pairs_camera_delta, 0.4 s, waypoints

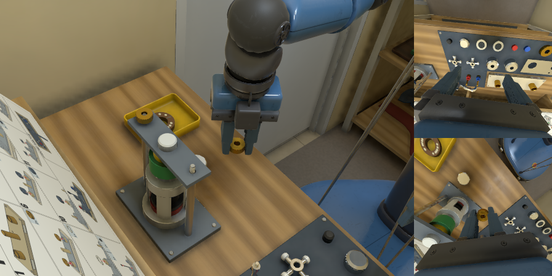R 47 8 734, -7 68 73, 100 2 7, 24. L 303 140 604, -29 75 59, 54 64 -55, 94. Base. Camera 703, 6 -68 -73

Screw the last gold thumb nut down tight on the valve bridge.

R: position x=-43 y=-5 z=-78 rotation rx=+0.9 ry=-8.3 rz=-9.2 grip=-10 | L: position x=+0 y=+0 z=+0 | base forward=+0 left=+1 turn_left=+0.0
